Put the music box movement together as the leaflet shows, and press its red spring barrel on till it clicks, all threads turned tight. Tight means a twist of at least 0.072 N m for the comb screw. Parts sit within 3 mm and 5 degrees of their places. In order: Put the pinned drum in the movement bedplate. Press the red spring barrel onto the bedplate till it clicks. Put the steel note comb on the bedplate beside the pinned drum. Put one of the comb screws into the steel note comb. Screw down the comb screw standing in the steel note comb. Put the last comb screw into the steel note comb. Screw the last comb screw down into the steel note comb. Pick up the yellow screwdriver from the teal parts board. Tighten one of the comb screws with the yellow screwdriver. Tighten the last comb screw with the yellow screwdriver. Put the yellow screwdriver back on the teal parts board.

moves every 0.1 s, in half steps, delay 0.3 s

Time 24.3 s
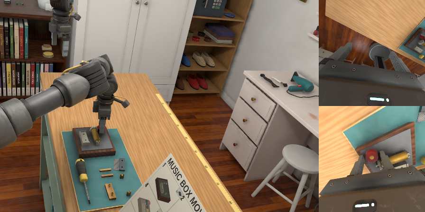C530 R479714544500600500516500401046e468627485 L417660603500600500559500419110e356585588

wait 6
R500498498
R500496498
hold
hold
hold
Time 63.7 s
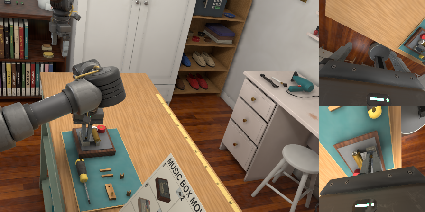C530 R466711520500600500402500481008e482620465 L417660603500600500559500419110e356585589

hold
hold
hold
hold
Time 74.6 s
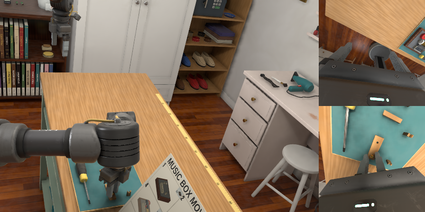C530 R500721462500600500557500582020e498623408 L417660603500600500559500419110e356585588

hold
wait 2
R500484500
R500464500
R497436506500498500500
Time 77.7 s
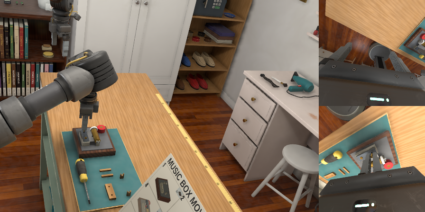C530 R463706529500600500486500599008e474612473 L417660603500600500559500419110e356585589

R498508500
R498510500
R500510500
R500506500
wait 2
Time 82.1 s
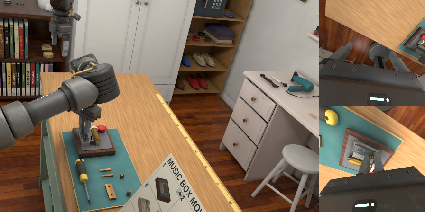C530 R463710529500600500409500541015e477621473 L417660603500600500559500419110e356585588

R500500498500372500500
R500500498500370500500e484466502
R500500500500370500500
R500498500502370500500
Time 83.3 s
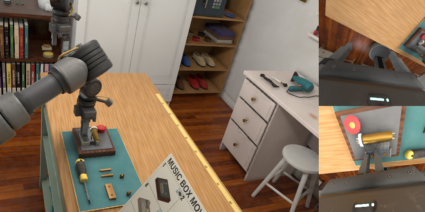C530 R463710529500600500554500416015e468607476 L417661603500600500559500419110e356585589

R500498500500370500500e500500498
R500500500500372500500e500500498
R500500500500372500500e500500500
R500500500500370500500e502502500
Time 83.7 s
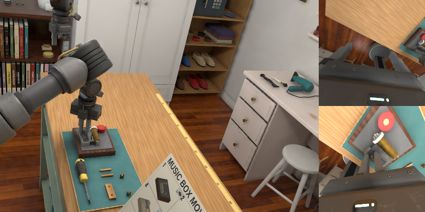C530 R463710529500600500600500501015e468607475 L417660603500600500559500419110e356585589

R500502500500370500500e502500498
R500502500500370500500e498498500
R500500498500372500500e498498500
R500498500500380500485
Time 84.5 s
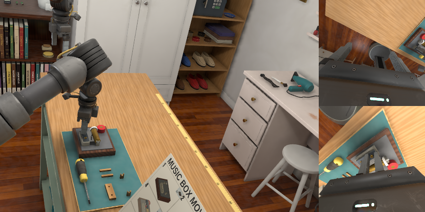C530 R463710529500600500489500599008e467606476 L417660603500600500559500419110e356585588

R498500500500550500500
R498500500500596502500
R498500500500622502500
R498500500500630502500
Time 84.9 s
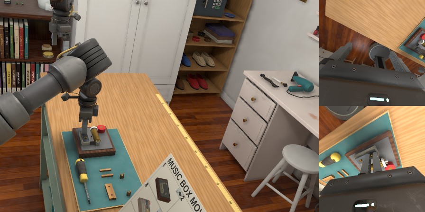C530 R463710529501600500491500600008e467606476 L417660603500600500559500419110e356585588

R498500500500630500500
R498500500500630500500
R500500502500630500500
R500500502502628500500
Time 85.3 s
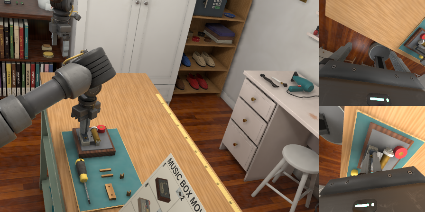C530 R463710529500600500567500574008e471611474 L417660603500600500559500419110e356585588

R500500502502630500500e515524495
R500500502502630500500
R500500502500628500500e506510497
R500500502500628500500e504508498
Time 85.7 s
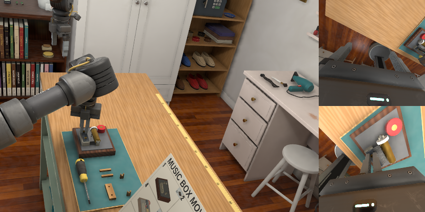C530 R463710529500600500600500493008e475617474 L417660603500600500559500419110e356585588

R500500502500628500500e500500500
R500500500500630500500e502504498
R500500500500630500500e498498502
R500500500500630500500e502502498
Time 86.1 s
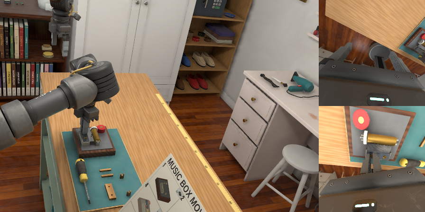C530 R463710529500600500548500412008e477620473 L417660603500600500559500419110e356585589

R500500500500628500500e498496502
R500500500500628500500
R500500500500628500500e498498502
R500500500500630500500e500500500
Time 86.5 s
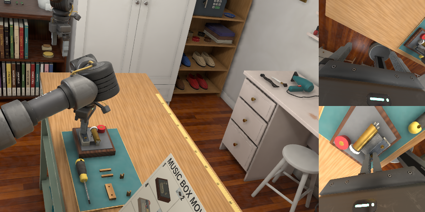C530 R463711529500600500461500408008e477620473 L417660603500600500559500419110e356585589

R500500500500630500500e498494500
R500500500500628500500
R500500500500628500500e498498502
R500500498500620500510
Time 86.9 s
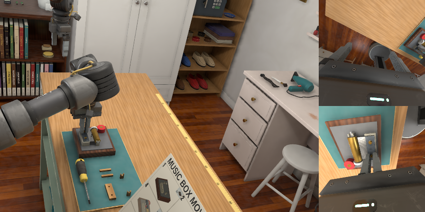C530 R463711529500600500407500462008e477620473 L417660603500600500559500419110e356585589

R500500498500580500507
hold
R500500500500506500500
R498500500500492500500
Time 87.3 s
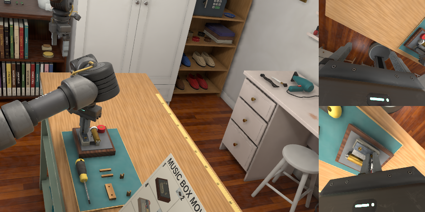C530 R463711529500600500410500544008e477621473 L417661603500600500559500419110e356585589

R498500500500450500500e492480501
R500498500500404500500
R500498500500376500500
R500500500500372500500
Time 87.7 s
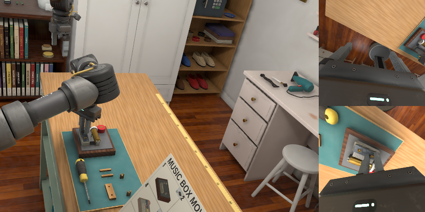C530 R463711529500600500408500540015e477621473 L417660603500600500559500419110e356585588

R500500498500370500500e483470504
R500500498500372500500
R500498500500370500500
R500498500500372500500e479470506
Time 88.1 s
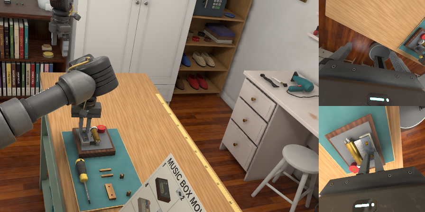C530 R463711529500600500410500456015e474615474 L417660603500600500559500419110e356585588

R500498500500370500500
R500500498500370500500
R500500498500370500500
R500500500500372500500e494492501
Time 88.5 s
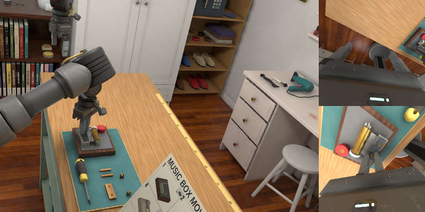C530 R463710529500600500479500402015e470609475 L417660603500600500559500419110e356585588

R500500500500372500500e500502500
R500500500500372500500e504504498
R502500500500372500500e500498500
R500500500500372500500e502500498
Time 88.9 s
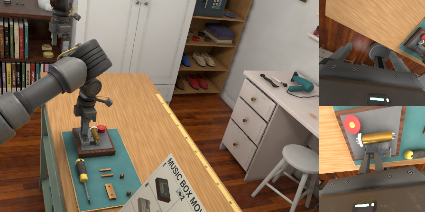C530 R463711529500600500563500423015e468607476 L417660603500600500559500419110e356585588

R500500500500372500500e500500498
R500500500500370500500e498498500
R500500500500370500500e500498500
R498500500500370500500e500500500
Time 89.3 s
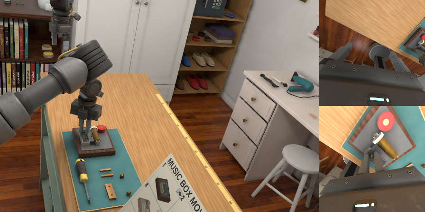C530 R463711529500600500599500490015e468607476 L417661603500600500559500419110e356585589

R498500500500372500500e500502500
R500500500500370500500e500500500
R500500500500370500500e498496502
R500500498500380500485
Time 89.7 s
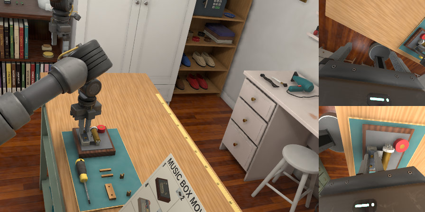C530 R463711529500600500570500571015e468607476 L417661603500600500559500419110e356585589

R500500498500420500500
R500498500500466500500
hold
hold
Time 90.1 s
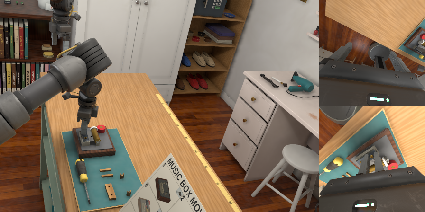C530 R463711529500600500493500600013e467606476 L417661603500600500559500419110e356584589

hold
R500500500500552500500
R500500500500600500500
R500500500500628500500
R500500500500628500500
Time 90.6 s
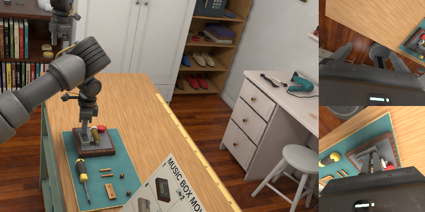C530 R463711529500600500488500599008e467606476 L417660603500600500559500419110e356585589

R500500500500628500500
R500500500502628500500
R500500500502630500500
R500500500502630500500e515524495
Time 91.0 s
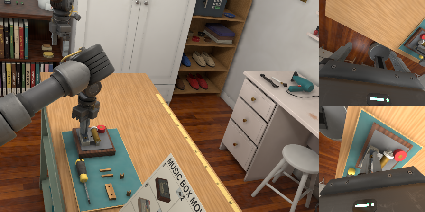C530 R463711529500600500567500574008e472611475 L417660603500600500559500419110e356585589

R500500500500630500500
R500500500500630500500
R500500500500628500500
R500500500500630500500e506514499
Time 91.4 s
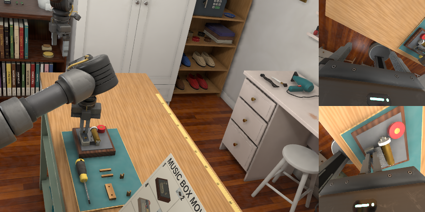C530 R463711529500600500600500505008e475616474 L417661603500600500559500419110e356585589

R500500500500630500500e502504498
R500500500500628500500e498496500
R500500500500628500500
R500500500500628500500e500498500
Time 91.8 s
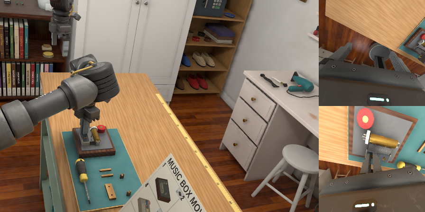C530 R463711529500600500557500418008e477620473 L417660603500600500559500419110e356585588

R500500500500628500500e500496498
R500500500500628500500e496492502
R500500500500630500500e500502500
R500500500500628500500e498498502
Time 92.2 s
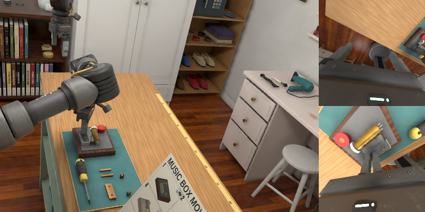C530 R463711529500600500472500404008e477620473 L417660603500600500559500419110e356585589

R500500500500628500500e500502502
R500500500500630500500e498496502
R500500500500628500500
R500500500500620500510
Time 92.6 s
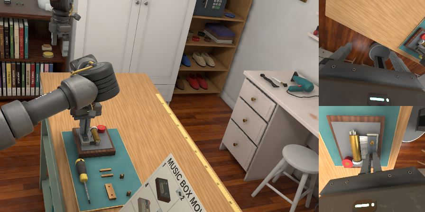C530 R463711529500600500407500462008e477620473 L417660603500600500559500419110e356585588

R500500500500580500507
hold
R500500500500506500500
R498500500500492500500
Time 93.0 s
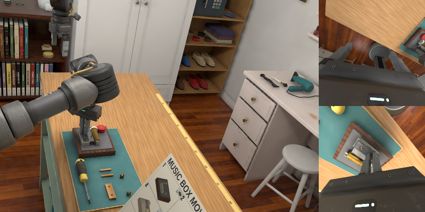C530 R463711529500600500410500544008e478623473 L417661603500600500559500419110e356585589

R498498500500450500500e496484498
R500498500500404500500
R500498500500376500500e488468501
R500498500500372500500
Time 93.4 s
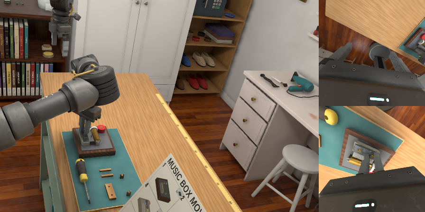C530 R463711529500600500411500546015e478622473 L417660603500600500559500419110e356585589

R500498498500372500500
R500500498500370500500e483470504
R500500498500370500500
R500498500500372500500
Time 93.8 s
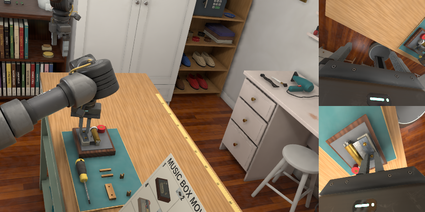C530 R463711529500600500403500477015e476618474 L417660603500600500559500419110e356585588

R500498500500372500500e481472506
R500498500500372500500
R500500500500370500500
R500500500500370500500
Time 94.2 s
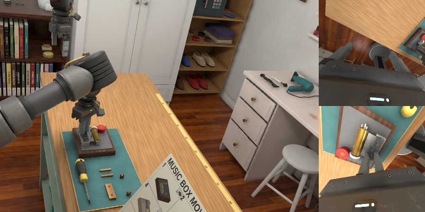C530 R463710529500600500468500405015e472611475 L417660603500600500559500419110e356585589

R500500500500372500500e490488503
R500500500500372500500e498498500
R500500500500372500500e502502498
R500500500500372500500e500500498
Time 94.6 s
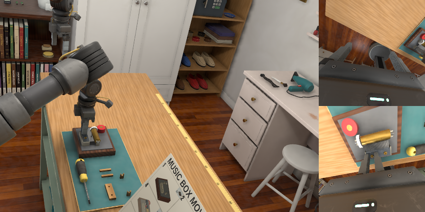C530 R463711529500600500545500411015e469607476 L417661603500600500559500419110e356585589

R500500500500372500500e502502498
R500500498500372500500e500500500
R500500500500370500500e500498500
R500500500500372500500e502502500
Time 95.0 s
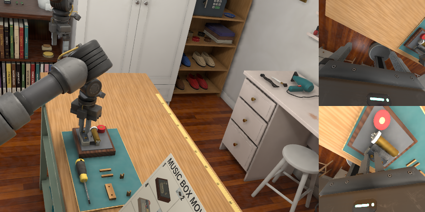C530 R463710529500600500598500479015e468607476 L417660603500600500559500419110e356585588

R500500500500372500500
R500500498500372500500e500500500
R500500500500370500500
R500500500500378500485
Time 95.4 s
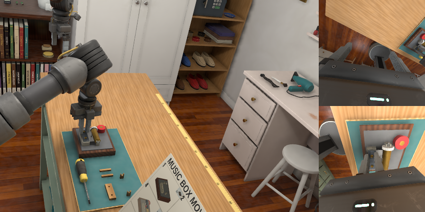C530 R463711529500600500577500563015e468607476 L417660603500600500559500419110e356585589

R500498500500420500500
R498498498500468500500
R500500498
R500500500498508500500
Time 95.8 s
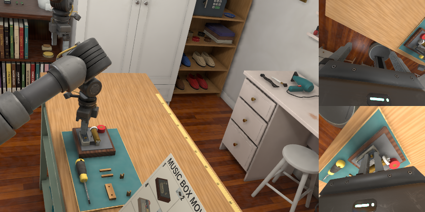C530 R463711529500600500500500600015e467605476 L417661603500600500559500419110e356585589

R500500500500550500500
R500500500500596500500
R500500500500624500500
R500500500500628500500
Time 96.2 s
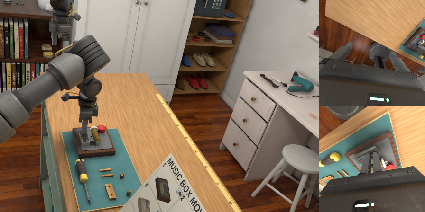C530 R463711529500600500491500600008e466605476 L417660603500600500559500419110e356585589

R500500500502630500500
R500500500502628500500
R500500500502630500500
R500500500500628500500
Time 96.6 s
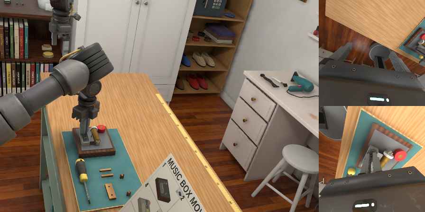C530 R463711529500600499559500581008e470609475 L417660603500600500559500419110e356585589

R500500500500628500500e512524497
R500500502500628500500
R500500502502628500500
R500500502502628500500e510520497
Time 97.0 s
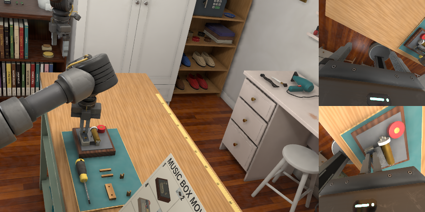C530 R463711529500600500600500493008e475617474 L417660603500600500559500419110e356585589

R500500500502630500500e504506498
R500500500500630500500e498494500
R500500500500630500500e500500500
R500500500500628500500e498498502
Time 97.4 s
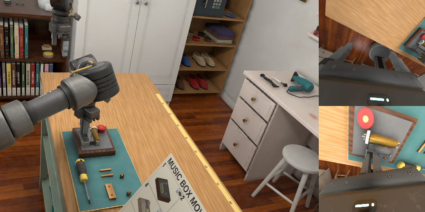C530 R463711529500600500558500418008e477620473 L417660603500600500559500419110e356585588

R500500500500628500500e500502502
R500500500500630500500e500500500
R500500500500630500500e500504502
R500500500500630500500e500500500
